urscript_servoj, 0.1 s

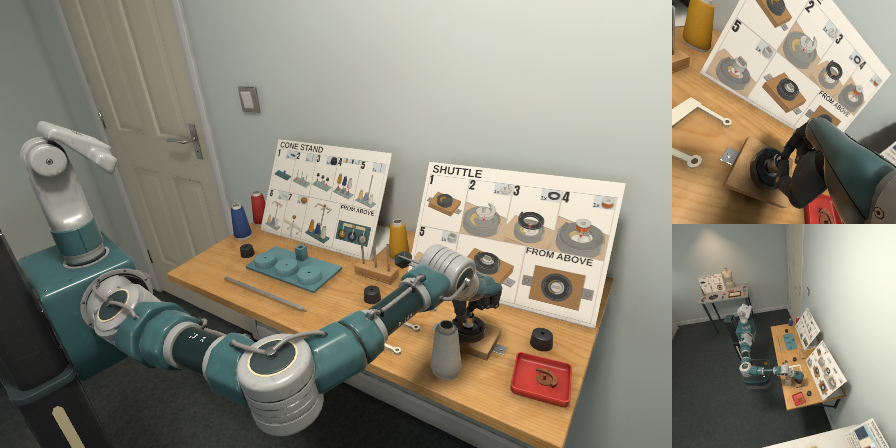R joints 116 79 -113 78 99 -51 -9, 578 -507 62, 10 0 -100, 99 9 10, 0, tips 17 37 106, 19 53 108, 7 44 64, -9 41 57, -22 41 52. Torso joints 520. Base. Camera -58 -882 664, 57 68 -46, 73 -68 -10
servoj([2.0168, 1.3854, -1.9662, 1.3643, 1.7345, -0.8909, -0.1621])
rq_move(255)
set_thumb([0.017, 0.037, 0.106])
set_index([0.019, 0.053, 0.108])
set_middle([0.007, 0.044, 0.064])
set_ring([-0.009, 0.041, 0.057])
set_little([-0.022, 0.041, 0.052])
set_torso([0.520])
set_base([0.000, 0.000, 0.0000])

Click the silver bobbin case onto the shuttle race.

servoj([2.0057, 1.3879, -1.9639, 1.3616, 1.7502, -0.8784, -0.1783])
set_thumb([0.019, 0.045, 0.102])
set_index([0.020, 0.045, 0.104])
set_middle([0.007, 0.045, 0.062])
set_ring([-0.010, 0.041, 0.057])
set_little([-0.021, 0.041, 0.052])
set_base([0.000, 0.000, -0.0003])
